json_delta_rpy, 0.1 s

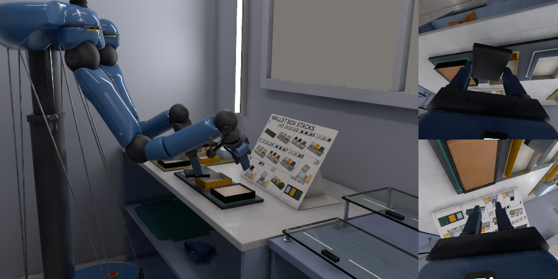R 626 -279 138, 35 55 -76, -52 79 33, 33. L 474 -174 88, 31 0 -95, 1 100 0, 68. Base. Camera 388 -1597 513, 9 97 -21, 100 -9 1

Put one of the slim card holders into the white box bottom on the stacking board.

{"left": {"grip": 0.63}, "base": {"forward": -2.2, "left": -0.1, "turn_left": 2.7}}
